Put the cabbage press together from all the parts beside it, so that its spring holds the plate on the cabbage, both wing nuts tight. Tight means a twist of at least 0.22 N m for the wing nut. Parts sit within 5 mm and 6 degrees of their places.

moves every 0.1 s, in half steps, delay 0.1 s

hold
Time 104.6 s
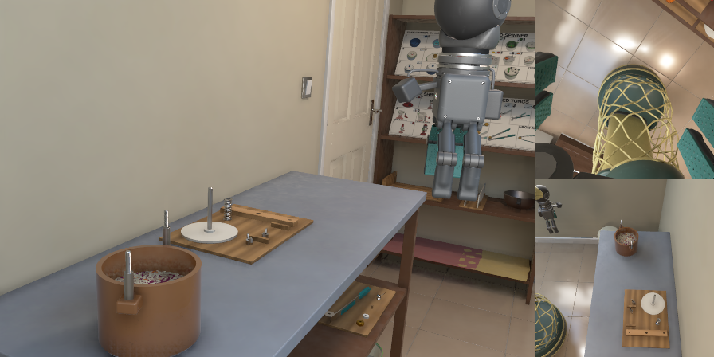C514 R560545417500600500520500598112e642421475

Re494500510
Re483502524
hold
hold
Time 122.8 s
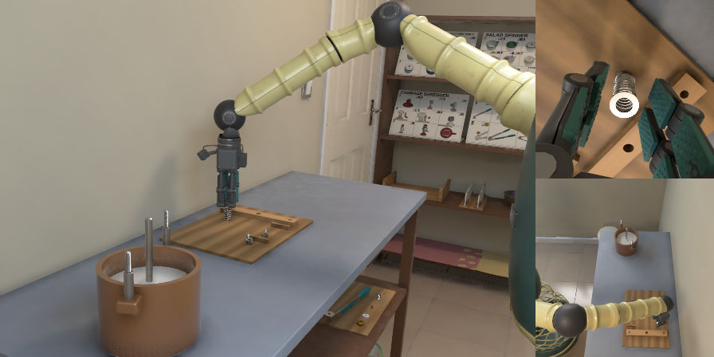C514 R475608598500600500509500600040e576486595

hold
hold
hold
hold
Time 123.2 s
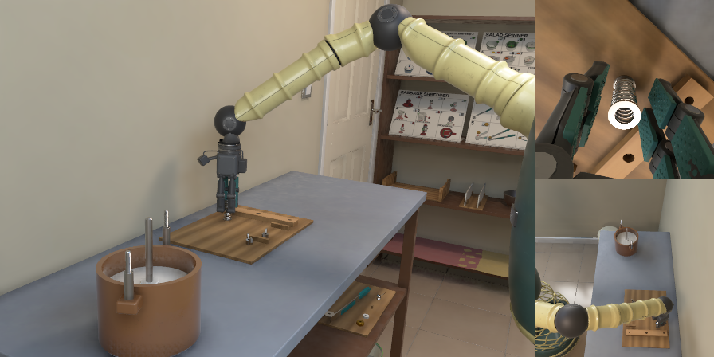C514 R475610598500600500509500600040e576486595

hold
R502500499
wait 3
R500498500500500500460
hold
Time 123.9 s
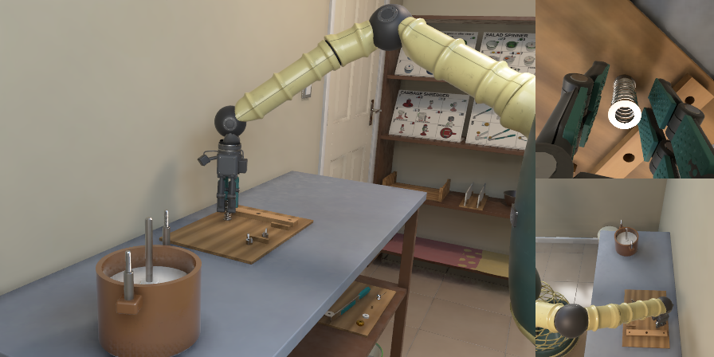C514 R475610598500600500509500600040e576486595

hold
hold
hold
hold
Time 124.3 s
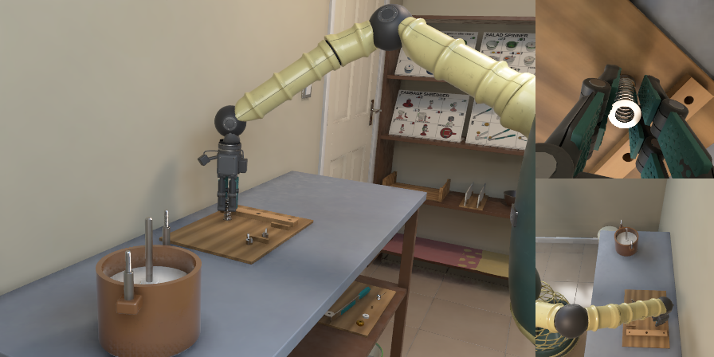C514 R475610599500600500509500600020e576486595

R501486497
R501460497
R501428497
R499406494
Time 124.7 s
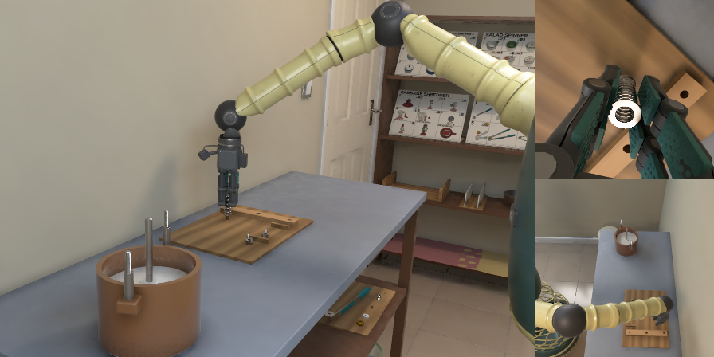C514 R475602598499600500509500600020e579482594

R497402475e523456487
R493414448e511458477
R489432426501500497500e498460463
R485450409
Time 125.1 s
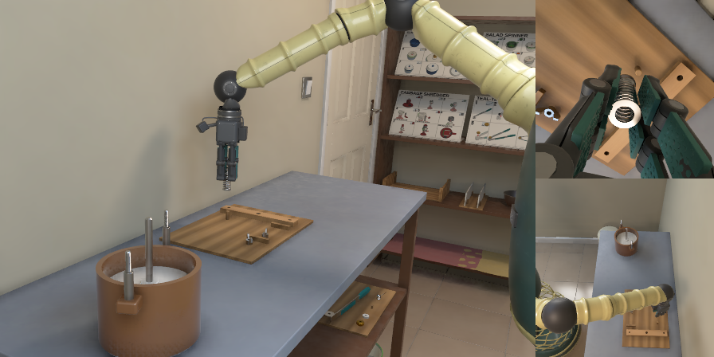C514 R474583589500600501509499600020e582472589

R486464398
R486472398
R486474398e480478454
R485476396
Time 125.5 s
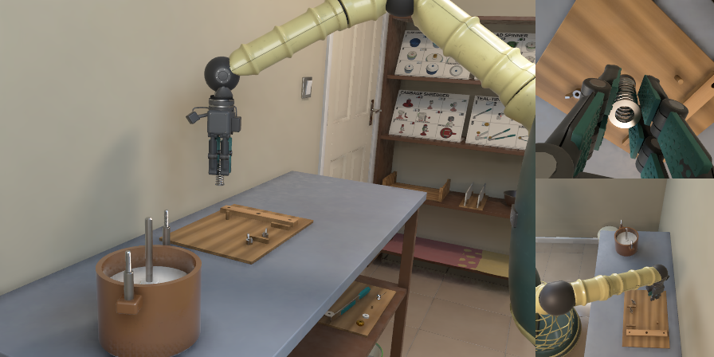C514 R471576566500600501509499600020e578465578

R485476396
R485474396
R487474395e481484451
R487476395
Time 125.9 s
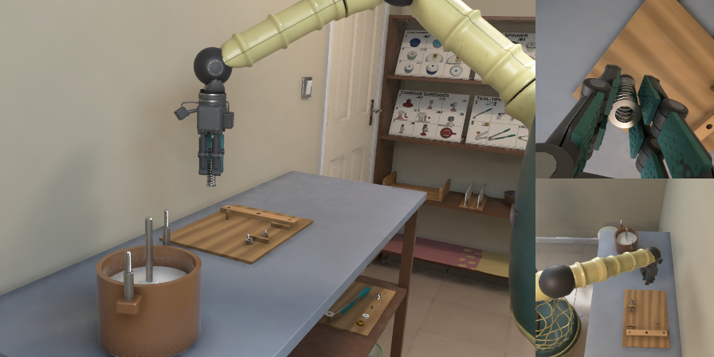C514 R468571543500600501509499600020e573460566

R486476398
R485474396
R485474394e480492445
R485476396
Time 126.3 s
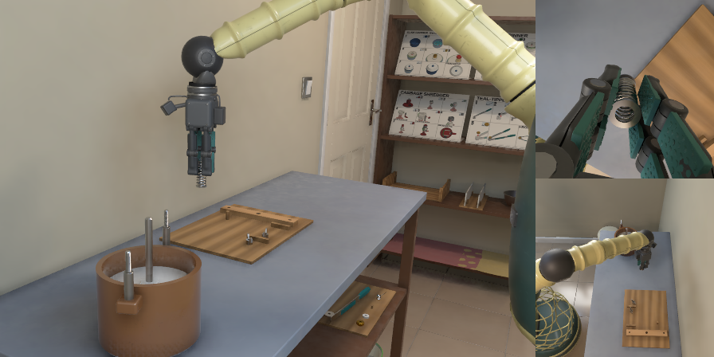C514 R464565521500600501509499600020e569457552

R486478398
R486476398
R485476396498498501500
R486476398e481504442
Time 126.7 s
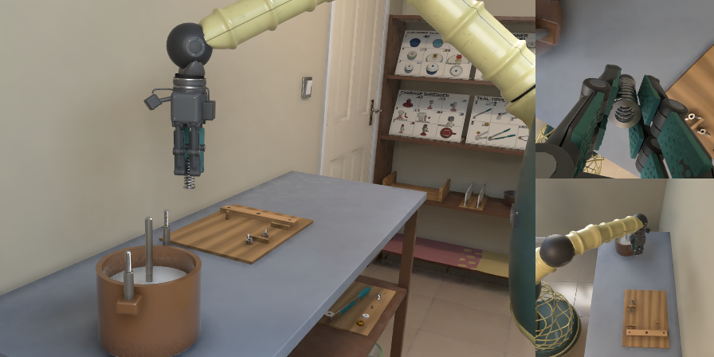C514 R461560498500600501508499600020e564456538

R486478398e481506442
R486478398e482506435
R487478395e483508433
R487478395e483512433
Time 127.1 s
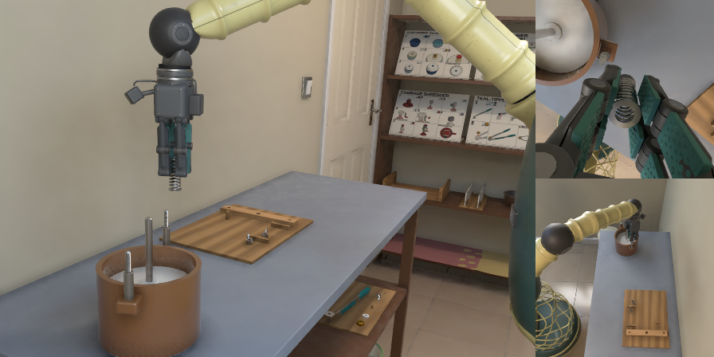C514 R458555475500600501508499600020e560458524

R486480398e482514431
R485484400e482518431
R489492412e484520439
R492502433e487518455
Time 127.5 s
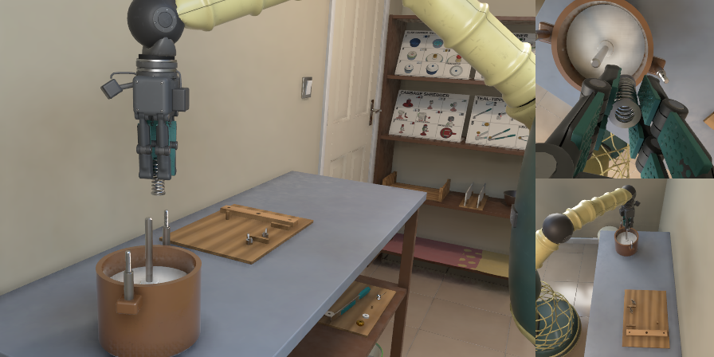C514 R455552454501600501508499600020e557462509

R495506462
R498504487
hold
hold
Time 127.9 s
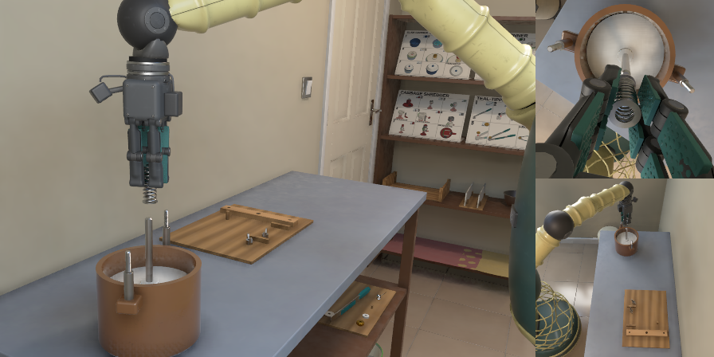C514 R454553449500600500508500600020e555463505

hold
R498520501
R496538502
R496538502
